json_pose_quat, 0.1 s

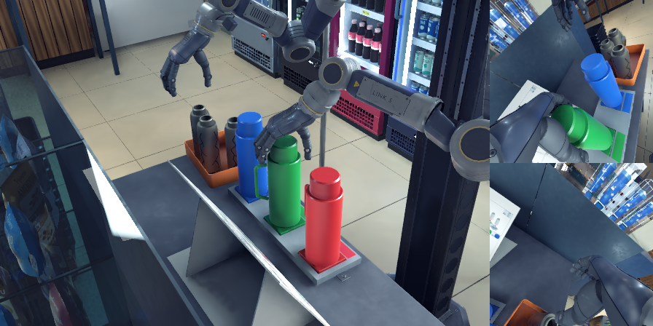R 464 -393 302, 0 0 -100, 98 -18 0, 79, tips 15 0 124, 21 93 125, 4 93 125, -12 94 121, -27 92 108. L 401 -95 215, -1 0 -100, -72 69 0, 86, tips 15 4 124, 21 -98 125, 4 -97 126, -13 -97 122, -28 -98 106. Base. Camera 1020 658 844, -46 -69 -55, -81 59 -6
{"right": {"position": [0.464, -0.393, 0.302], "rotation": [0.001, 0.768, 0.640, 0.000], "gripper": 0.079, "thumb": [0.015, 0.000, 0.124], "index": [0.021, 0.093, 0.125], "middle": [0.004, 0.093, 0.125], "ring": [-0.012, 0.094, 0.121], "little": [-0.027, 0.092, 0.108]}, "left": {"position": [0.401, -0.095, 0.215], "rotation": [0.005, 0.392, -0.920, 0.000], "gripper": 0.086, "thumb": [0.015, 0.004, 0.124], "index": [0.021, -0.098, 0.125], "middle": [0.004, -0.097, 0.126], "ring": [-0.013, -0.097, 0.122], "little": [-0.028, -0.098, 0.106]}, "base": [0.000, 0.000, 0.000]}

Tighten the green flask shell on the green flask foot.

{"right": {"position": [0.464, -0.394, 0.302], "gripper": 0.078, "ring": [-0.012, 0.094, 0.122], "little": [-0.028, 0.095, 0.107]}, "left": {"position": [0.402, -0.094, 0.215], "rotation": [-0.001, 0.588, -0.809, -0.001]}}
